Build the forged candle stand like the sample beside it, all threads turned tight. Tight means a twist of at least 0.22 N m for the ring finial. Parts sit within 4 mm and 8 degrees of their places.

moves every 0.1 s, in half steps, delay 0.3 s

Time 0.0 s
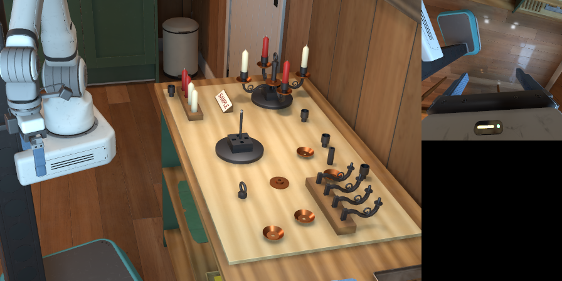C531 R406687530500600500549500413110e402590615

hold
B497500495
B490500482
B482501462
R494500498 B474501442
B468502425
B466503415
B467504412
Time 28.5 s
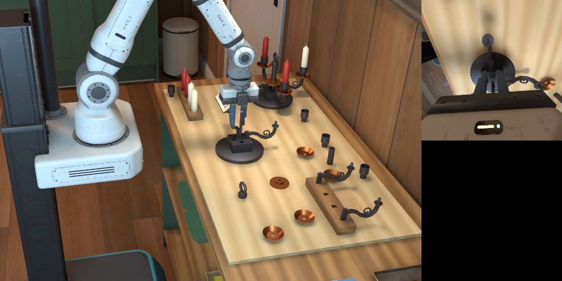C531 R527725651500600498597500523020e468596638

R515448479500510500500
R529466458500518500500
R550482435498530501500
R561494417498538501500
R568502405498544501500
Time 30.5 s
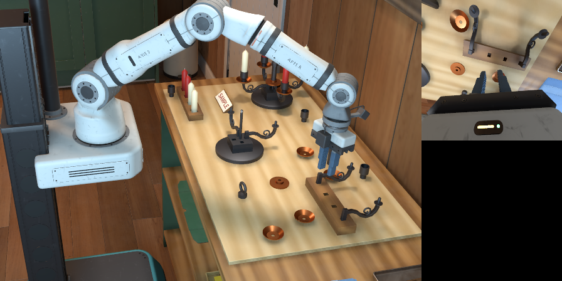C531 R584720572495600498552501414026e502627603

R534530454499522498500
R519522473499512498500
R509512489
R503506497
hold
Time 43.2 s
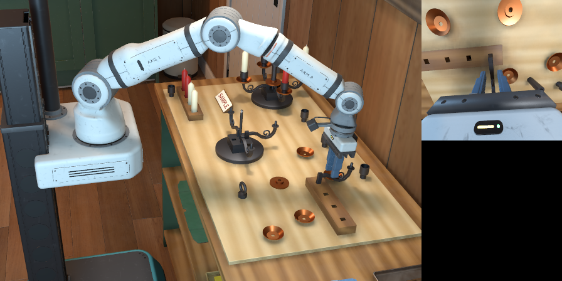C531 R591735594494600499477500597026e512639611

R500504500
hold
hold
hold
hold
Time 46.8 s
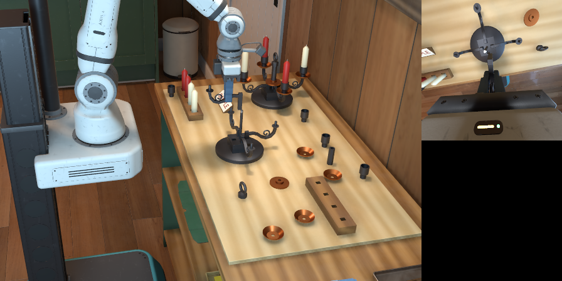C531 R517702637500600500517500401010e443588630

R500570500
R500548500
R498526499
hold
R500500500
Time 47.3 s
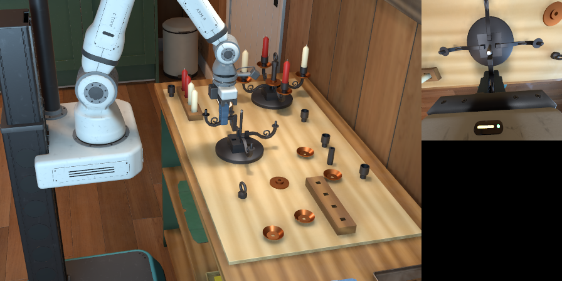C531 R516723638500600500524500403010e459592632

R500500500
hold
R500500500
hold
hold
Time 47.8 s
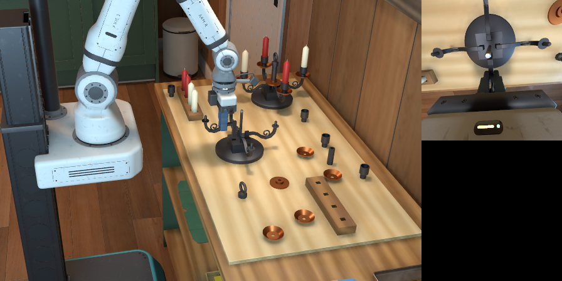C531 R516726638500600500524500403010e460593632

hold
R500500500
R500504500
R500506500501500498500
R500506500501500496500
R500506500
R500506500
R500504500
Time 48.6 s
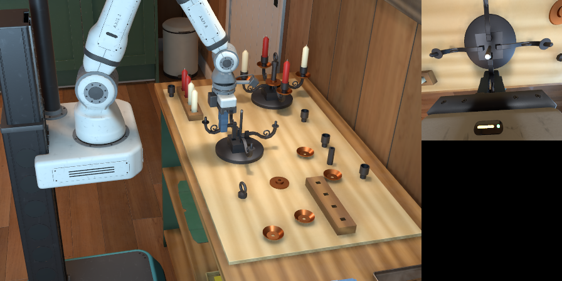C531 R516727638502600500524500403010e461593632

R500502500
R498504501
R500508500
R500510500
R500512500
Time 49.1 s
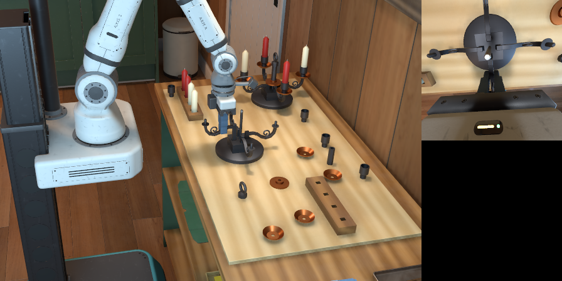C531 R516728638502600500524500403010e462593632

R500512500
R500510500
R500508500
R500510500
R500510500
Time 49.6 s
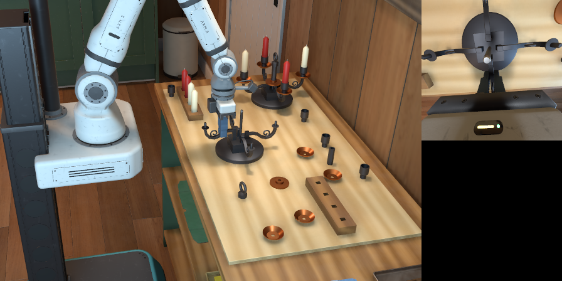C531 R516732638502600500524500403010e465595633

R500510500
R500510500
R500508500
R500506500
hold
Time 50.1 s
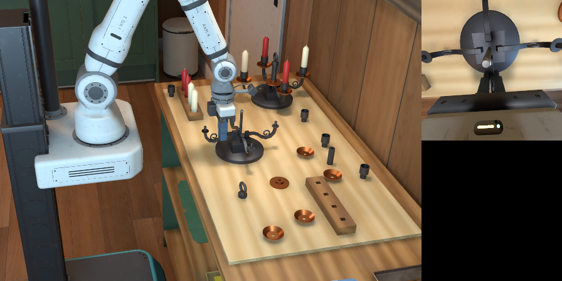C531 R516735638502600500524500403010e468596633

hold
hold
R500500500500500500510
hold
hold
hold
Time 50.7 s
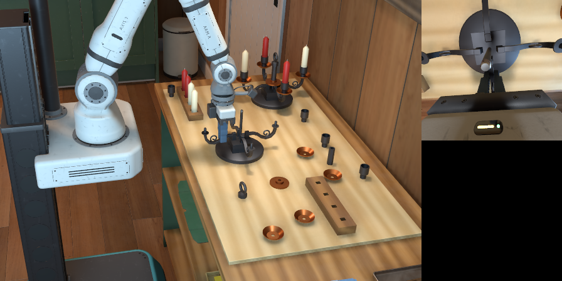C531 R516736638502600500524500403010e469596633

R500492500
R500474500
R503458495500500500520
R511450486
R529450471
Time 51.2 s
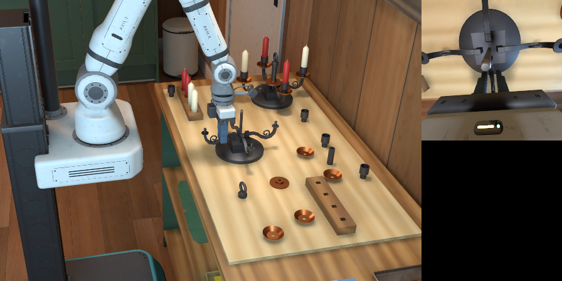C531 R516735638502600500524500403020e469596633

R552452449501500502500
R572460433
R583472421
R588484416499500502500
R587500414
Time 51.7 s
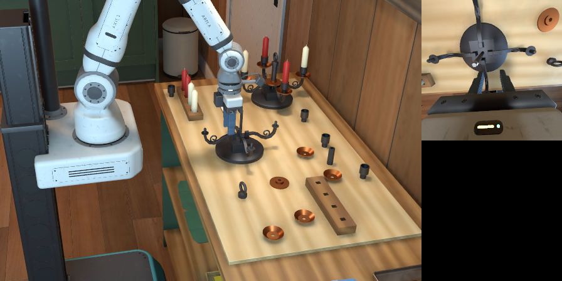C531 R524722630502600501524500403040e463594628

R586520416
R579542420
R566564435
R545578455498500501500
R526576476
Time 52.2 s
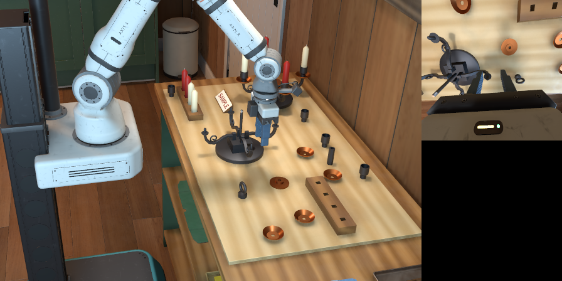C531 R547721608500600501524501403040e480603618

R512562490
R503540497
R500520500
R500508500
hold
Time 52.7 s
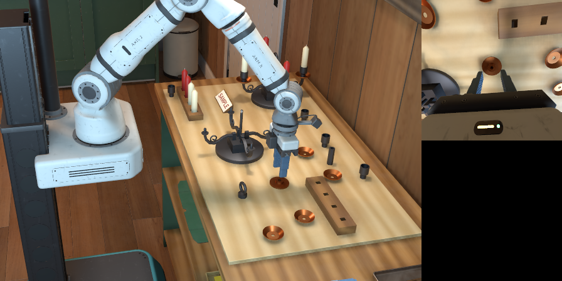C531 R556739599499600500524500403040e493615613

hold
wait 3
R500508500
R501516502
R501522502
R501520502500500500474
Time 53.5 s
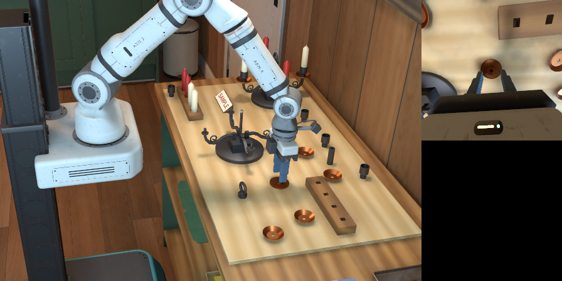C531 R556741599500600500524500403040e494615613

R500512500
hold
R500500500
hold
hold
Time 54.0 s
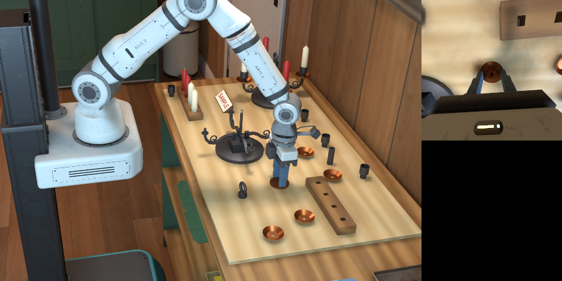C531 R556746599500600500524500403038e496618613

hold
hold
R498480501
R497458505
R491434519
R483418534
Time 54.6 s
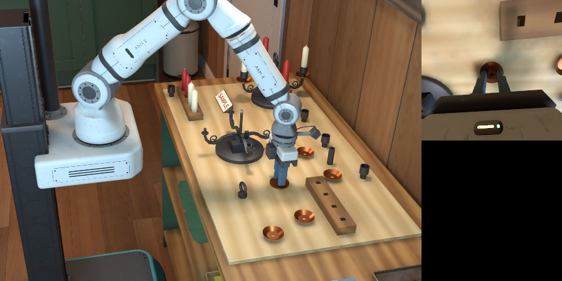C531 R556746599500600500524500403023e496618613

R474406554
R466404568
R461410578
R458418585
R457424588
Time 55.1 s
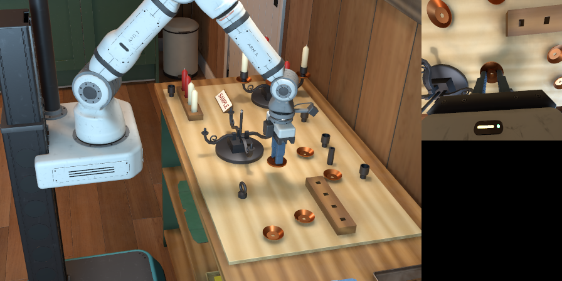C531 R553728606500600500524500403023e485607618

R456428590
R459438587
R463454578
R471476559
R480494539
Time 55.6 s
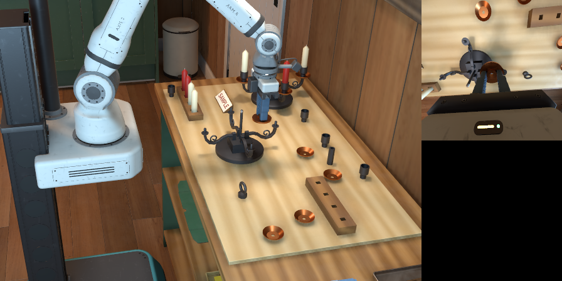C531 R540704631500600499524499403023e462593630

R491504519
R498506507
hold
R500502500
hold
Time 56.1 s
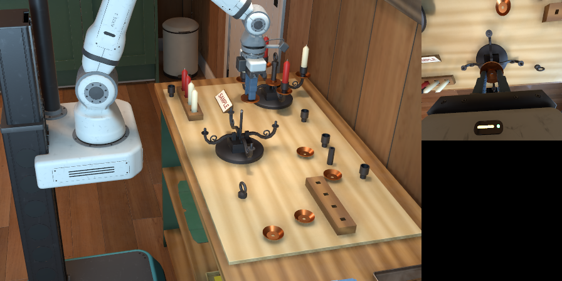C531 R535701643500600500524500403023e458592633

hold
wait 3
R498500499
R495504497
R493506498
R493508498
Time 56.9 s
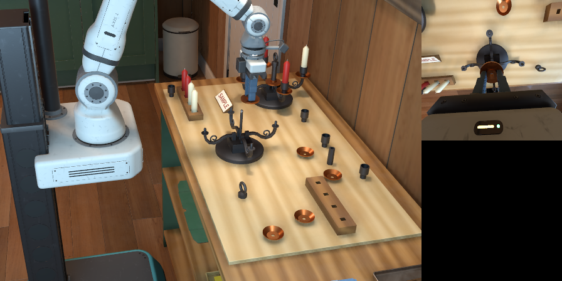C531 R535701643500600500524500403023e458592633

R493508498
R493508498
R494508500
R494506500
R493506498
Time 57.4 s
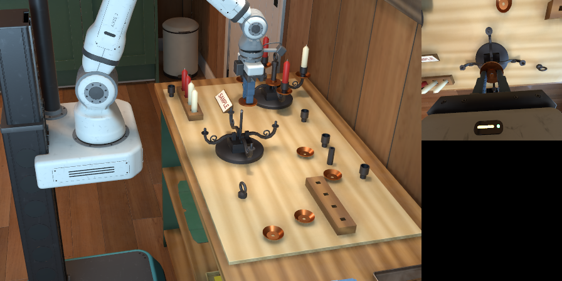C531 R533704642500600500524500403023e458592633

R493506498
R493508498
R493508498
R493508498
R493506498
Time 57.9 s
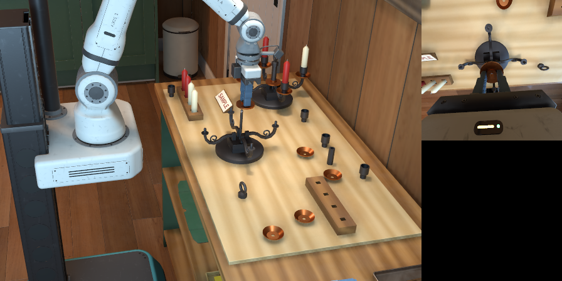C531 R531706642500600500524500403023e458592633

R493506498
R493508498
R496508499
R498506499
R498504501
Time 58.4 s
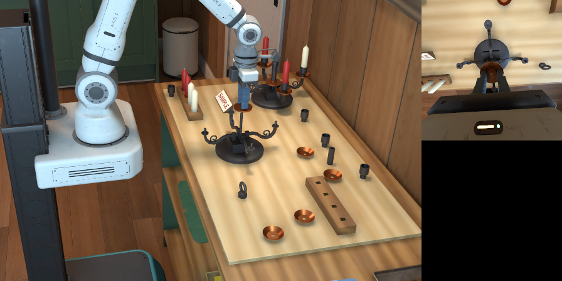C531 R530708641500600500524500403023e458592633

R500504500
R500504500
hold
R498502501501498498500
R496504499502498493500
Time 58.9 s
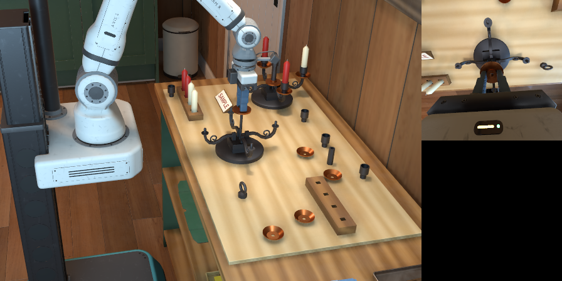C531 R529710641500600500524500403023e458592633

R496508499502500493500
R498510499
R498510499499500502500
R500510500498500507500
R500510500498500507500
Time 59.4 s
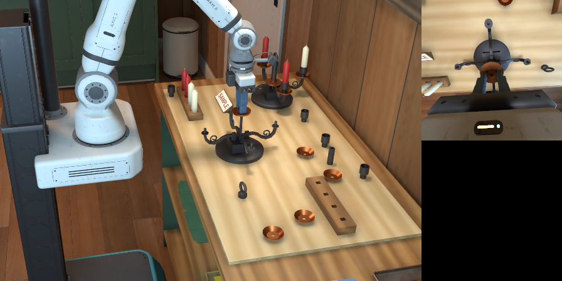C531 R529711641504600501524500403023e457592632

R502510499
R500510500
R500510500
R500512500
R500512500
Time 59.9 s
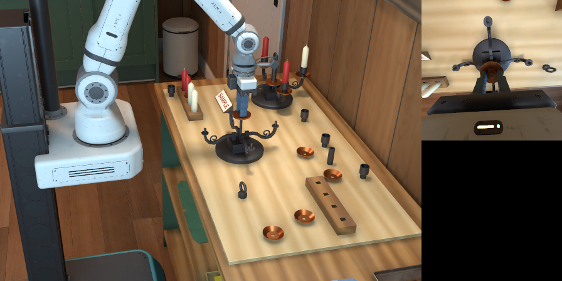C531 R529714641500600500524500403023e461593633

R500510500
R500508500
R500510500
R498512499
R498510499
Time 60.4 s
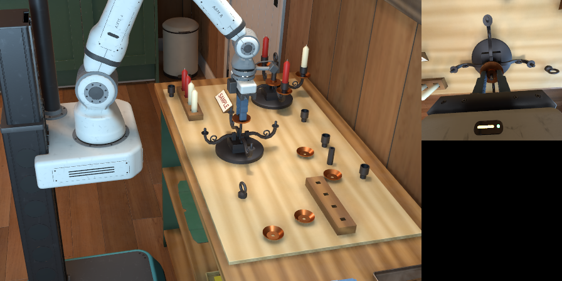C531 R529717641500600500524500403023e463594633

R500510500
R500510500
R500510500
R498510501
R498510501
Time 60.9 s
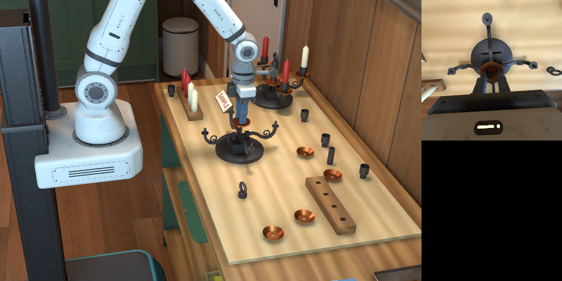C531 R529720641500600500524500403023e465595633

R500512500
R499512498
R499510498
R500508500
R500510500
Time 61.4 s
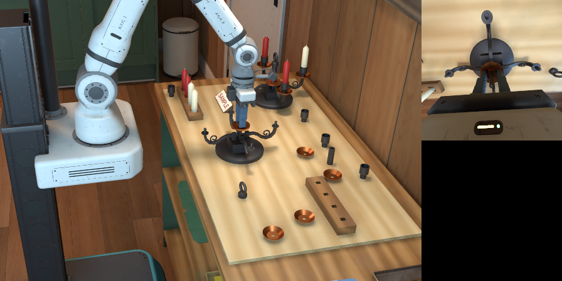C531 R529724641500600500524500403023e468596634

R500512500
R500510500
R498510501
R498508501
R499508498
